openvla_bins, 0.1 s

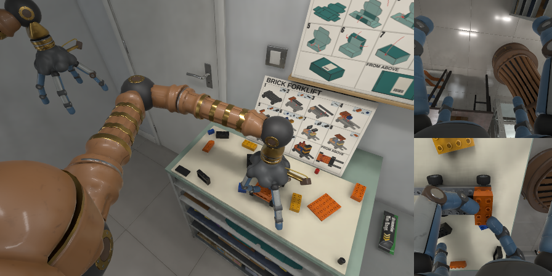R 200 180 734, 9 69 72, -98 17 -4, 25, tips 0 -22 163, 132 0 168, 0 23 163, -132 0 168. L -511 -173 811, 9 70 71, 95 -26 14, 195, tips 0 110 179, 110 0 179, 0 -110 179, -110 0 179. Base. Camera 748, -9 -69 -71

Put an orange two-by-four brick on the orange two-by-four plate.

128 128 129 128 128 128 13 128 128 128 128 128 128 128 128 128 128 128 128 128 128 128 128 128 128 255 128 128 128 128 128 128 128 128 128 128 128 128 128 128 128
